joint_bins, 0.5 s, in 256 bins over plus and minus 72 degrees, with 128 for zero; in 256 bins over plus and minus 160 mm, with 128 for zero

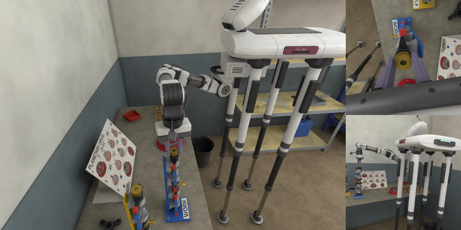R joints -27 113 -87 72 -69 99 -4, 479 535 385, 0 0 -100, 96 28 0, 31. Torso joints 656. Base. Camera 433 1014 845, 8 -84 -54, -100 -7 -3

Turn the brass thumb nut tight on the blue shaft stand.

128 133 122 129 134 124 191 0 128 128 128 128
